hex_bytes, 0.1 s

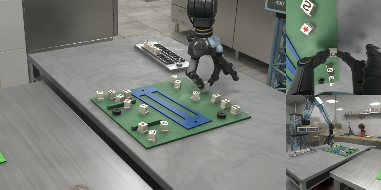R 235 650 1513, 12 99 4, 91 -12 41, 16, tips 0 -21 175, 30 105 171, 0 18 177, -30 105 172. Camera 702, 1 42 91, 100 -2 0

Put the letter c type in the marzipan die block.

83281473B8037ED89FFEE8008008008007F4802800800800800800800
